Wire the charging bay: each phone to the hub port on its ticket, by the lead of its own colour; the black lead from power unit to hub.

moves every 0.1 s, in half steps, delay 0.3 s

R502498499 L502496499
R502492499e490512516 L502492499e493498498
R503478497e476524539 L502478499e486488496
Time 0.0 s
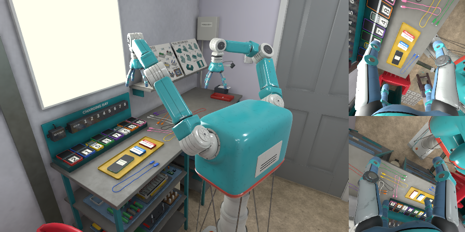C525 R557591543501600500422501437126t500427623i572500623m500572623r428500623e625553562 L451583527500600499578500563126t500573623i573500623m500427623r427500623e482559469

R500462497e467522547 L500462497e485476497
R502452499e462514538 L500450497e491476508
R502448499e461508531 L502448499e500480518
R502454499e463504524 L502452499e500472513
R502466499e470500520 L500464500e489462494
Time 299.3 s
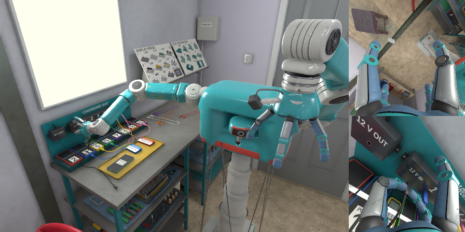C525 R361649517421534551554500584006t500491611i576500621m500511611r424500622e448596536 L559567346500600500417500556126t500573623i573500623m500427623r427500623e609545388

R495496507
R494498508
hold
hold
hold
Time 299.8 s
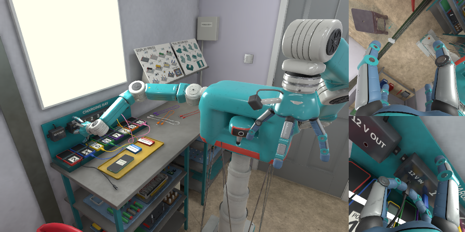C525 R360649518421533551554500584006t500491611i576500621m500511611r424500622e448597535 L559567346500600500417500556126t500573623i573500623m500427623r427500623e609545388

hold
Rt500519482i501500500m500473472r499500499
Rt500523474m500469460
Rt500524473m500468458
Ri499500500r501500500
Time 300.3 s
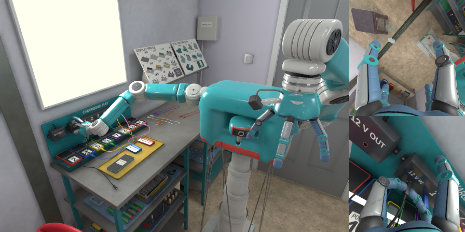C525 R359649518421533551554500584006t500491611i576500621m500511611r424500622e448598535 L559567346500600500417500556126t500573623i573500623m500427623r427500623e609545388

hold
R495496507
R494498508
R489498509
R488498510
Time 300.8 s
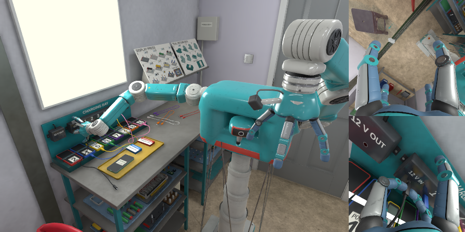C525 R359649518421533551554500584006t500492611i575500621m500511611r425500621e448598535 L559567346500600500417500556126t500573623i573500623m500427623r427500623e609545388

R486498515
R485498516
R482498518
R480498520
R485498516
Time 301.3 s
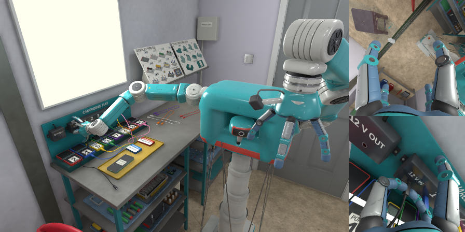C525 R359649519421533551554500584006t500492611i575500621m500511611r425500621e448598535 L560567346500600500417500556126t500573623i573500623m500427623r427500623e609545388

hold
hold
hold
hold
hold
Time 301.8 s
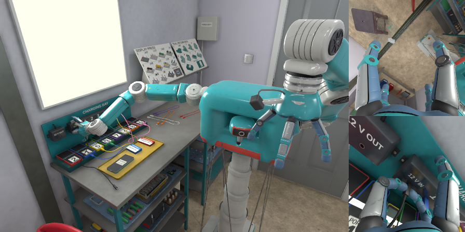C525 R358649519421533551554500584006t500492611i575500621m500512611r425500621e448598534 L560567346500600500417499556126t500573623i573500623m500427623r427500623e609545388

hold
hold
R488498513t500523474m500468460r499500500
R491498511t500516484i506500497m500474475r494500498
R495498507t500502495i515500492m500491493r485500492
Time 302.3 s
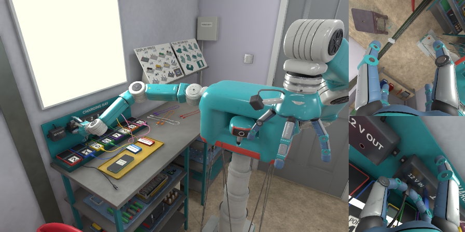C525 R358649519421533551554500584006t500492611i575500621m500512611r425500621e448598534 L560567346500600500417500556126t500573623i573500623m500427623r427500623e609545388

R497496503t500494500i515500491m500503500r484500490
R498496501t500493501i515500490m500505501r487500491
R503494497t500494502r491500493
R510492494t500497501
R518486490499500498500t500499500
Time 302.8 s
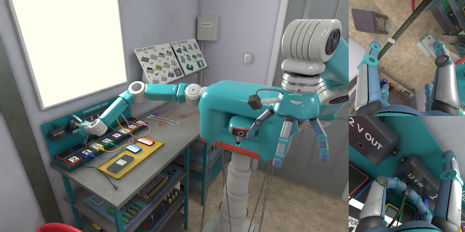C525 R358649520421533552555500584010t500489610i589500614m500512610r411500614e448598534 L559567347500600500417500556126t500573623i573500623m500427623r427500623e609546388

R528478484495500494500t500501500m500499500
R540472476492500488500m500499500
R554466467486500480500
R564466461481500472500
R575470452473500460500
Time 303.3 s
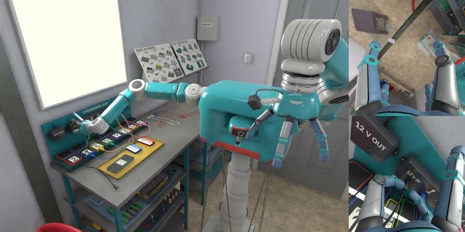C525 R362646516422537551554500584017t500485611i596500609m500515611r404500609e448596536 L559567346500600500417500556126t500573623i573500623m500427623r427500623e609546388

R582478448467498449500
R582484448467490446500
R575492449471480451500
R564502455482464460500
R552510463488448471500
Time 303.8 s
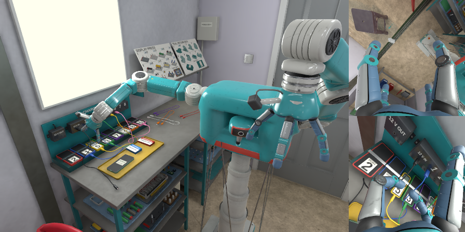C525 R382640503441571537553500585016t500485611i596500609m500514611r404500609e451585542 L559567346500600500417500556126t500573623i573500623m500427623r427500623e609546388

R545516467493434480500
R539518469497428484500
R538518470500426484500
R538518470501426486500
R539518469502426487500
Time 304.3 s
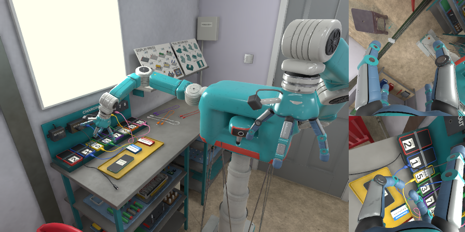C525 R398643491457590504509500600016t500485611i596500609m500514611r404500609e455580550 L559567346500600500417500556126t500573623i573500623m500427623r427500623e609546388

R538516467505426488500
R538516467508424488500
R536518469508426491500e491506484
R539518469509424492500
R539516469512424492500
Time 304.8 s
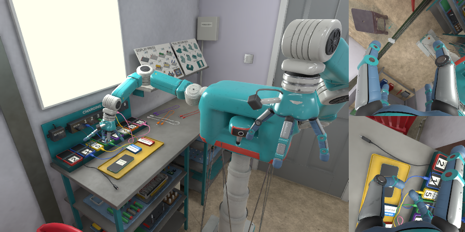C525 R409649481475595483443500582016t500485611i596500609m500514611r404500609e456579552 L559567346500600500417500556126t500573623i573500623m500427623r427500623e609546388

R538518470513426494500
R538516467513426497500
R539516469513424497500
R539516469513424500500
R539518469513426502500
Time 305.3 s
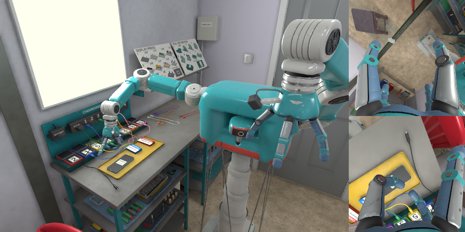C525 R420654473495598482403499525016t500485611i596500609m500514611r404500609e453583546 L559567346500600500417500556126t500573623i573500623m500427623r427500623e609546389

R538518467513426502500
R536518469512430505500e489512457
R535516473508436506500
R526514481507452505500
R518510487505468503500
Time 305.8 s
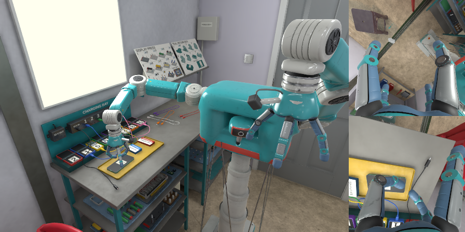C525 R430660464503600495411500455016t500485611i596500609m500514611r404500609e449589535 L559567346500600500417500556126t500573623i573500623m500427623r427500623e609546389

R510504494503482503500
hold
hold
hold
B504500500
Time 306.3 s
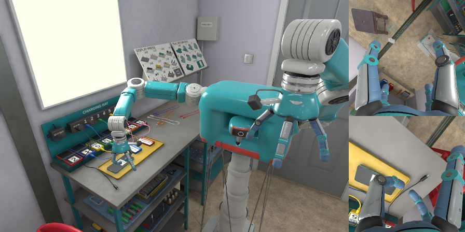C525 R436663460499600501431500428016t500485611i596500609m500514611r404500609e447591528 L559567346500600500417500556126t500573623i573500623m500427623r427500623e609546389

B517500500
B530500500
B537500500
B534500500
B523500500
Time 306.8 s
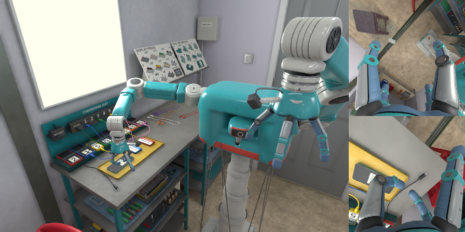C525 R433663456499600500431499428016t500485611i596500609m500514611r404500609e445591526 L557567344499600500417500556126t500573623i573500623m500427623r427500623e607546386

hold
hold
hold
hold
hold
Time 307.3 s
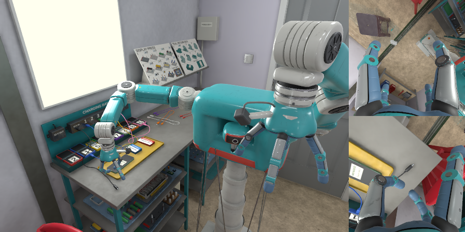C525 R426663446500600500431500428016t500485611i596500609m500514611r404500609e438591514 L550567332500600500417500555126t500573623i573500623m500427623r427500623e600546374

hold
hold
hold
hold
R500510500t500498500m500502500
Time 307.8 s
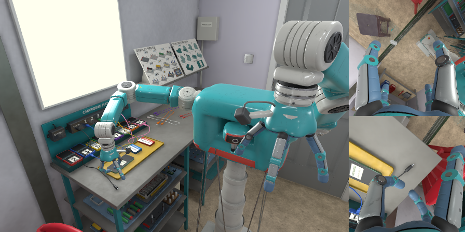C525 R426663445499600500431500428016t500485611i596500609m500514611r404500609e438591514 L550567332500600500417500556126t500573623i573500623m500427623r427500623e599546374

R501524502
R503536500m500502500
R503542500
R502538499
R501528502499500498500
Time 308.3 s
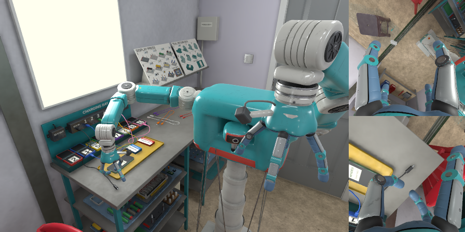C525 R426667445500600500431500428019t500484611i596500609m500516611r404500609e438592514 L550567332500600500417500556126t500573623i573500623m500427623r427500623e599546374

R501514502
hold
hold
hold
hold
